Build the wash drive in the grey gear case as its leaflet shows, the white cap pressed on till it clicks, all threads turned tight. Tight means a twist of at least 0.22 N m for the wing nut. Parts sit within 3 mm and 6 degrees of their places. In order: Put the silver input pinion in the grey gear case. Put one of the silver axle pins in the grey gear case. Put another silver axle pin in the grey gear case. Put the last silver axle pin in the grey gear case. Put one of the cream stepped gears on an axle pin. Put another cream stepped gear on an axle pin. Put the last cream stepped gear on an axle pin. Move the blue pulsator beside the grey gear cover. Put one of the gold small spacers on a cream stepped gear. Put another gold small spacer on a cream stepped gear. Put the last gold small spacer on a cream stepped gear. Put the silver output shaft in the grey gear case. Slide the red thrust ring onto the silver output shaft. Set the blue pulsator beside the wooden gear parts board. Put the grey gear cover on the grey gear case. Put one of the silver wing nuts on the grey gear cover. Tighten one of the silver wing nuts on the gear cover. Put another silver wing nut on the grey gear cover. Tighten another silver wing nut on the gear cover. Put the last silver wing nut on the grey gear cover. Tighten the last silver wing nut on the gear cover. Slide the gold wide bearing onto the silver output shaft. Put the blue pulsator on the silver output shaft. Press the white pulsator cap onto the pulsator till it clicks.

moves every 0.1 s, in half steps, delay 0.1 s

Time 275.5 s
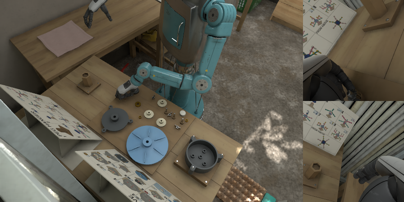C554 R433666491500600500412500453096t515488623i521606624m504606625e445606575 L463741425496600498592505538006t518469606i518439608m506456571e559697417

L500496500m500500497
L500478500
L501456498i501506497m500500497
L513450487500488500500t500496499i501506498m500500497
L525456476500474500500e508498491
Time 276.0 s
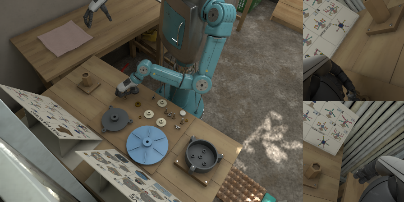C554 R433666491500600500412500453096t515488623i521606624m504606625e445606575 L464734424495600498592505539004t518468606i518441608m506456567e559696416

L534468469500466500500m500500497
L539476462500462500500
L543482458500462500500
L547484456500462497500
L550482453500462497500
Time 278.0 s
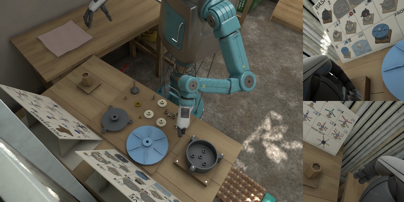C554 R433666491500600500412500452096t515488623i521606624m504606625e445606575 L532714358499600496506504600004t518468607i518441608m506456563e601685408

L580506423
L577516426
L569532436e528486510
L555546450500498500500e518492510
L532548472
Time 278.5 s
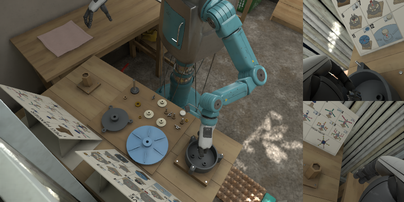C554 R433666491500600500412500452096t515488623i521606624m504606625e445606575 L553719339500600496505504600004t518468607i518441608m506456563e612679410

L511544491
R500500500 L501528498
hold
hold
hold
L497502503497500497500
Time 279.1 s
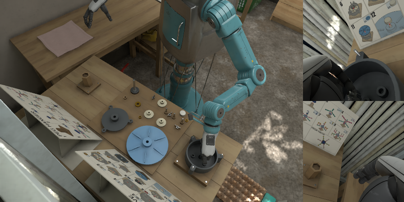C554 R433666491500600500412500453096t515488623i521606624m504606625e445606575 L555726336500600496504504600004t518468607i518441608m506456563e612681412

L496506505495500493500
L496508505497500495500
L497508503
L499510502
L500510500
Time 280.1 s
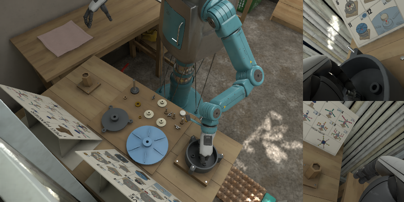C554 R433666491500600500412500453096t515488623i521606624m504606625e445606575 L555730337502600493505507600004t518467606i518441608m506456563e611682413

hold
hold
hold
hold
L500498500
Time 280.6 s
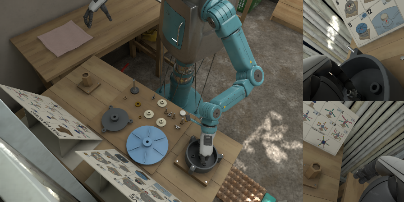C554 R433666491500600500412500453096t515488623i521606624m504606625e445606575 L555730337503600494505506600004t518468607i518441608m506456563e611682413

L502486501
L502474501
L500480500
hold
hold
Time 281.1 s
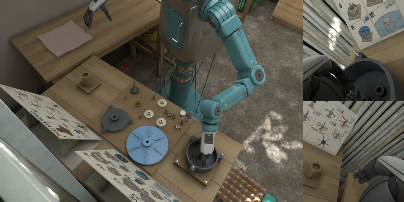C554 R433666491500600500412500453096t515488623i521606624m504606625e445606575 L555726337503600494505506600004t518468607i518441608m506456563e611681412

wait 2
L501504498501500506500
L501508498499500510500
L502510501
L502510501500500503500
L500510500
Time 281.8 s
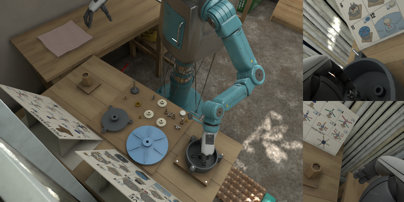C554 R433666491500600500412500453096t515488623i521606624m504606625e445606575 L555728337498600493504507600004t518468607i518441608m506456563e612682414

L500512500
L500512500
L500510500
L500510500
L500508500
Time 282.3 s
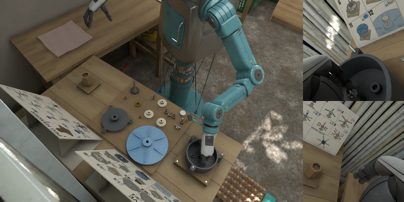C554 R433666491500600500412500453096t515488623i521606624m504606625e445606575 L555731337498600494504506600004t518468607i518441608m506456563e611683414

L500506500
hold
hold
hold
L500498500t500498499i501503498
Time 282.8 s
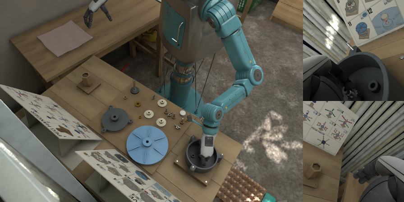C554 R433666491500600500412500453096t515488623i521606624m504606625e445606575 L555732337498600494504506600004t518468607i518441608m506456563e611683415

Lt501500500i500501500
L500498500t500501500i500499500
L500498500t500502500i500499500
L500496500t500503500i500498499
L500490500t500504501i500497500
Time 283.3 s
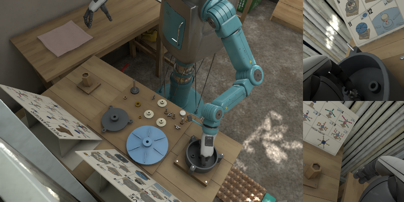C554 R433666491500600500412500453096t515488623i521606624m504606625e445606575 L555731337498600494504506600006t518469607i518439609m506456563e611683415

L500472500t499508500i499491499m500501504
L498450506t499506500m500500506
L489434522t499503499m500500506
L478428542501498498500m500500506e508486491
L463444566m500500505e499496494
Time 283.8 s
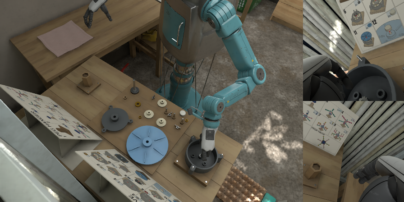C554 R433666491500600500412500453096t515488623i521606624m504606625e445606575 L553720340498600494504507600018t517477607i517430607m506456569e613681414

L452466582501496498500e490510502
L450486591m500500502e482520506
L449500593501496498500e476524506
L447512594501496498500e470528508
L447516594
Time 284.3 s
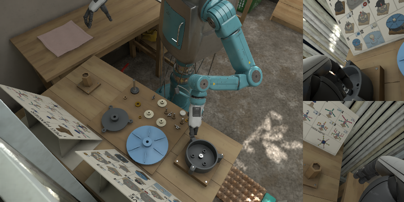C554 R433666491500600500412500453096t515488623i521606624m504606625e445606575 L541714363499600493501507600018t517476606i517430607m506457574e610684414

L449522593503496500500
L448528590
L450532588501496498500
L453536588e452536530
L457538579500498500500e457530532
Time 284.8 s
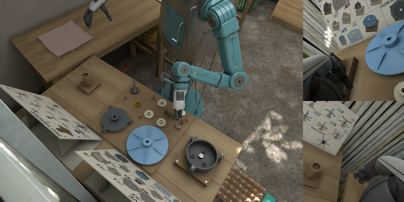C554 R433666491500600500412500453096t515488623i521606624m504606625e445606575 L527721388500600494497506600018t517476606i517430607m506457574e598694420

L463538566e465526533
L473536548503498500500e477518528
L484532528
L493520512
hold
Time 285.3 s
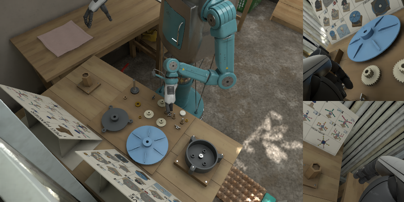C554 R433666491500600500412500453096t515488623i521606624m504606625e445606575 L520730402501600494496506600018t517476606i517430607m506457574e590700427

L502502501
hold
L500502500t500497500i500503500
L498512499t500495500i500505500
L498524499
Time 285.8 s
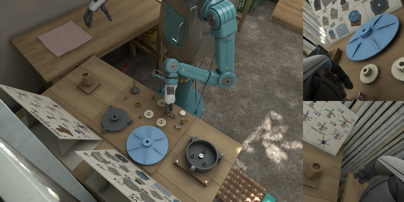C554 R433666491500600500412500453096t515488623i521606624m504606625e445606575 L520731402501600495496505600016t517475606i517431607m506457574e590700428

L500528500i501505500
L500522500i501505500
L500512500t501498500i501505500
Lt500498500i500505500
Lt500497500i500505500
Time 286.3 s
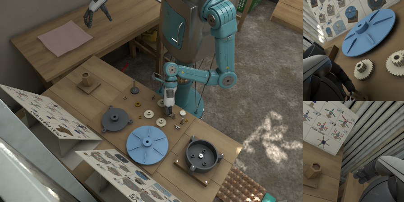C554 R433666491500600500412500453096t515488623i521606624m504606625e445606575 L520736402501600495496505600007t517470607i518439608m506457574e591700429

Lt500497500i500505500
Lt500496500i500505500
Lt500496500i500505500
Lt500496500i500505500
Lt500501499i500501499
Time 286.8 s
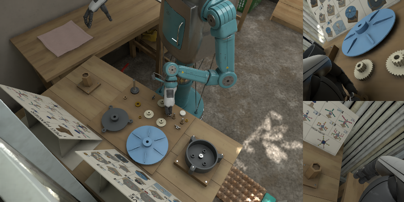C554 R433666491500600500412500453096t515488623i521606624m504606625e445606575 L520736402501600495496505600000t517466607i519445608m506457574e591700429

Lt501499498i501502498m500500499
Lt501498498i501503498m500500497
hold
Lt500497499i500503499m500500497
Lm500500497
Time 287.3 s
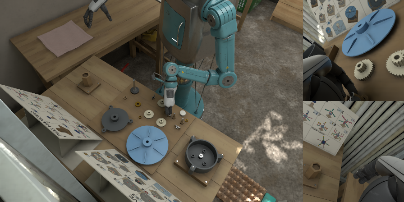C554 R433666491500600500412500453096t515488623i521606624m504606625e445606575 L520736402501600495496505600000t518465606i519446608m506457571e591700429

Lm500500497
Lm500500497
hold
Lm500499498
L500498500
L500480500
L500458497
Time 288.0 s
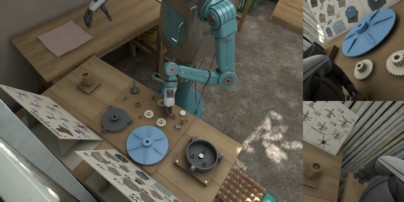C554 R433666491500600500412500453096t515488623i521606624m504606625e445606575 L520736402501600495496505600000t518465606i519446608m506456566e591700429

L507440482
L515432463500502500500e504484461
L526440438500506500500e520474451
L535452417500508500500e535468451
L540462408500508500500e543464458
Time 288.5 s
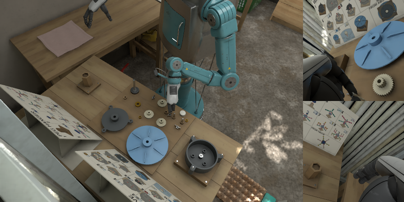C554 R433666491500600500412500453096t515488623i521606624m504606625e445606575 L523721394500600495498505600000t518465606i519446608m506456566e592697422

L539466407498506499500e542460462
L540470406498506499500
L541476404500508500500
L542482402499508502500
L541488401499508502500
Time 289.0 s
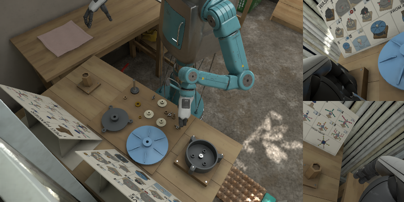C554 R433666491500600500412500452096t515488623i521606624m504606625e445606575 L534713368500600495505505600000t518465606i519446608m506456566e603687412

L541498401498506499500
L540510406498506499500e518474484
L535528420499506502500e515482492
L528542438499506502500
L518546463
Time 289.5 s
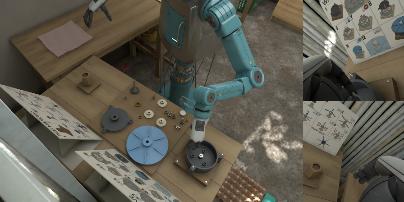C554 R433666491500600500412500453096t515488623i521606624m504606625e445606575 L544714343500600495512505599000t518465606i519446608m506456566e609680408

L506542484
L501526496
L500510500
hold
hold
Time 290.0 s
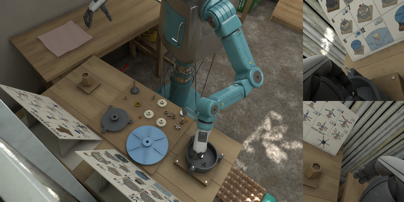C554 R433666491500600500412500453096t515488623i521606624m504606625e445606575 L546722338499600495513505599000t518465606i519446608m506456566e608681409

Li501504498m500500499
L500504500
L502508501
L502510501
L500512500
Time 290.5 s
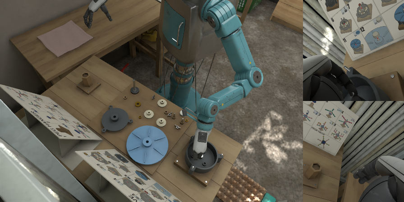C554 R433666491500600500412500453096t515488623i521606624m504606625e445606575 L547723338499600495513505599000t518465606i519447608m506456565e608681410

L500510500
L500510500
L500510500
L500510500
L500512500
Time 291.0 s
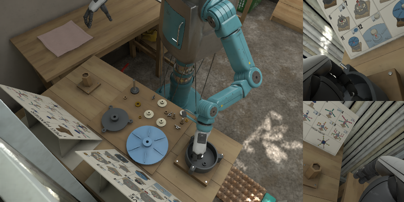C554 R433666491500600500412500453096t515488623i521606624m504606625e445606575 L547726338499600495513505599000t518465606i519447608m506456565e608682410

L500510500
L500506500
hold
hold
Lt500498499i500503498
L500498500t500499500i500501500
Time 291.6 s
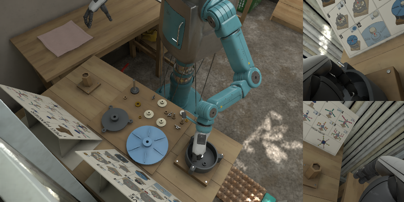C554 R433666491500600500412500453096t515488623i521606624m504606625e445606575 L547728338499600495513505599000t518465606i519447608m506456565e608683411

Lt500501500i500499500
L500498500t500502500i500499500
L500496500t500502500i500498500
L500490500t500503500i500498499
L500470500t500506501i500493500m500500501
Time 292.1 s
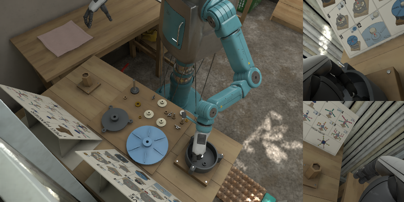C554 R433666491500600500412500453096t515488623i521606624m504606625e445606575 L547727338499600495513505599002t518467606i519445608m506456565e608683411

L500450503500502500500t500508501i499489499m500501505
L497444516500516500500t500504500m500500506
L494448529500530500500i499494500m500500506
L494464539500536500500t500499499m500500504
L493480546500538500500m500500503
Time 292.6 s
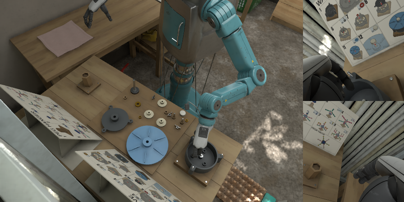C554 R433666491500600500412500453096t515488623i521606624m504606625e445606575 L546715341499600494524506597014t518474607i518434607m506456571e612679410

L492494553500538500500
L490502562500538500500
L487514578502536501500e534488531
L486524592503534500500
L485534599501526498500
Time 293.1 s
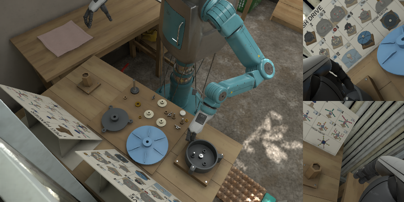C554 R433666491500600500412500453096t515488623i521606624m504606625e445606575 L543714357497600495556506582014t518474606i518433608m506456574e621675416

L483542598500516500500
L485546589502508501500
L487548578502504501500
L491544555
L494538532
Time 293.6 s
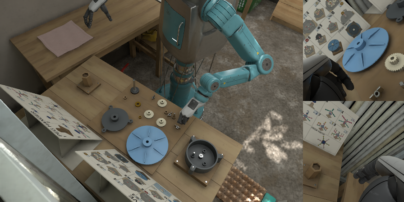C554 R433666491500600500412500453096t515488623i521606624m504606625e445606575 L540725382496600496568506573014t518474606i518433608m506456574e625680431

L497522513
hold
L500502500
hold
L501502498t500497500i500503500
L503512497t500495500i500505500
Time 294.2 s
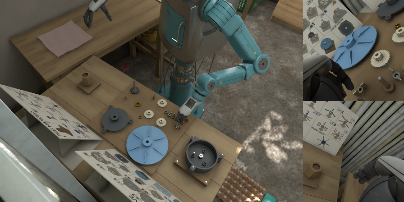C554 R433666491500600500412500453096t515488623i521606624m504606625e445606575 L539731386496600496568506573014t518474606i518433608m506456574e624682435

L503524497i500505500
L501526498t500497500i500505500
L501522498t500498500i501505500
L500512500i501505500
Lt500498500i501505500
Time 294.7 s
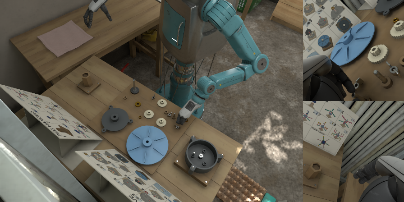C554 R433666491500600500412500453096t515488623i521606624m504606625e445606575 L539736386496600496568505573005t518468606i518440608m506456574e624683436

Lt500497500i500505500
Lt500496500i500505500
Lt500496500i500505500
Lt500500499i500501499
Lt501498498i501503497m500500497
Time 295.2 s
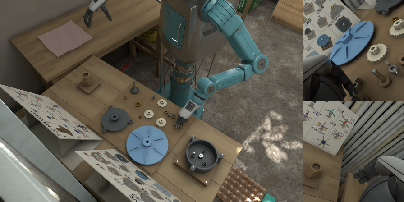C554 R433666491500600500412500453096t515488623i521606624m504606625e445606575 L539736386496600496568506573000t517465607i519446609m507456574e623684436

hold
Lt501496498i501504498m500500497
Lt500497499m500500497
L500498500i500503499m500500497
L500482500m500500497
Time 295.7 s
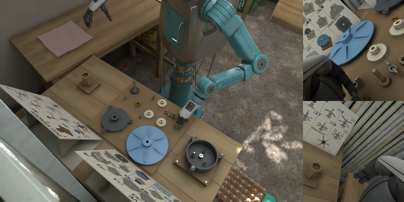C554 R433666491500600500412500453096t515488623i521606624m504606625e445606575 L539736386496600496568505573000t518465606i519446608m507456570e623684436

L501460498
L504438493m500500497
L504420483
L510416466
L516424446
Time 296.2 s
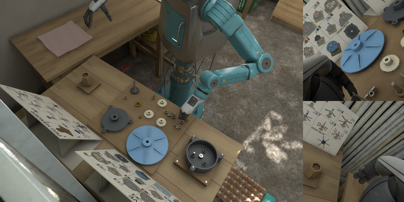C554 R433666491500600500412500453096t515488623i521606624m504606625e445606575 L540721383496600496568506573000t518465606i519446608m507456566e626680432

L522442427500502500500
L526458415500504500500
L530478408500506500500
L531494403498510499500
L531506403498514499500
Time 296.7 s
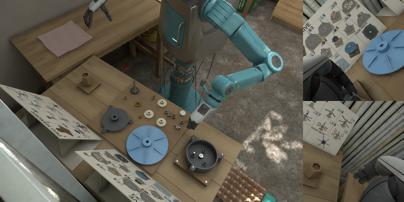C554 R433666491500600500412500453096t515488623i521606624m504606625e445606575 L547709362496600497570505571000t518465606i519446608m507456565e627670419

L530514405500520500500
L529524409500526500500
L528530414499532502500
L526534425499534502500
L523536435497532500500
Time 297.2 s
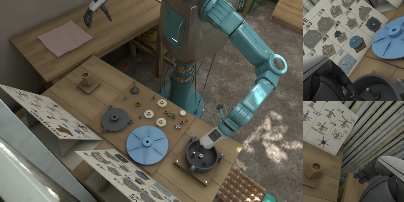C554 R433666491500600500412500453096t515488623i521606624m504606625e445606575 L554715337495600498585505552000t518465606i519446608m507456565e623662406

L514534455497524500500
L509530474498514499500
L506518490498506499500
L503506497
hold
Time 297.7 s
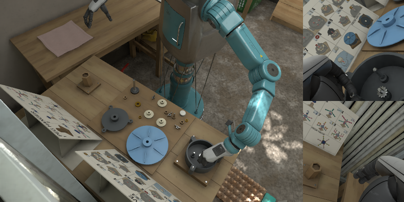C554 R433666491500600500412500453096t515488623i521606624m504606625e445606575 L557722329495600498592506538000t518465606i519446608m507456565e614663399

hold
hold
L500504500
L500508500
L500510500
L500510500
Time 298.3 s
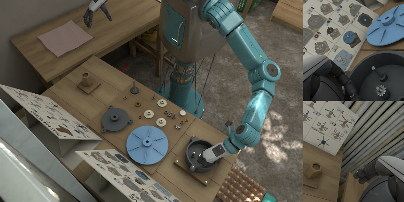C554 R433666491500600500412500453096t515488623i521606624m504606625e445606575 L557723329495600498592506538000t518465606i519446608m507456565e614663399

L500510500
L500510500
L500510500
L500510500
L500510500
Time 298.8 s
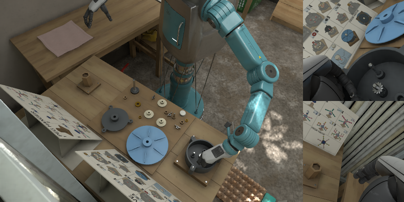C554 R433666491500600500412500453096t515488623i521606624m504606625e445606575 L557726329495600498592506538000t518465606i519446608m507456565e613664399

L500510500
hold
hold
hold
Lt500498499i500502499
L500498500t499500500i500501500
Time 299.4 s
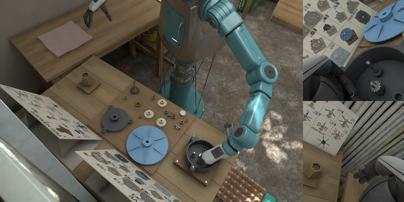C554 R433666491500600500412500453096t515488623i521606624m504606625e445606575 L557728329495600498592506538000t518465606i519446608m507456565e613665399

Lt500501500i500499500
L500498500t500502500i500498500
L500496500t501503500i500497499
L500492500t500503500i499497500
L500474500t500508501i499490499m500500503
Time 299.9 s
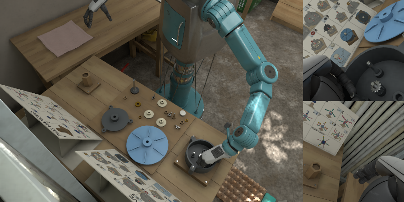C554 R433666491500600500412500453096t515488623i521606624m504606625e445606575 L557727329495600497592506538002t518467606i519444608m507456565e613665399

L498454506500502500500t499506500i498490500m500500506
L488442527500510500500t500503500i499492500m500500506
L479442550501520498500m500500505e528478510
L468460572503528500500t500499500e525486513
L462482586502534501500m500500502e520498517
